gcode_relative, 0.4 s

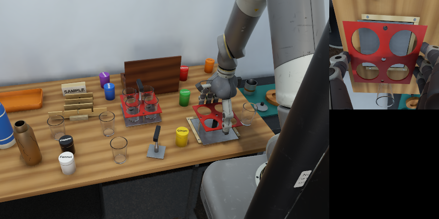R 486 -3 87, 0 0 -100, 100 7 0, 139, tips 0 -83 177, 30 79 179, 0 79 179, -30 79 179. Base. Camera -257 376 761, 75 -18 -64, -20 -98 4

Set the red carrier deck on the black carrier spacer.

G91 G1 X1.4 Y0.1 Z-4.5 A0.0 B0.0 C0.0 S123.6
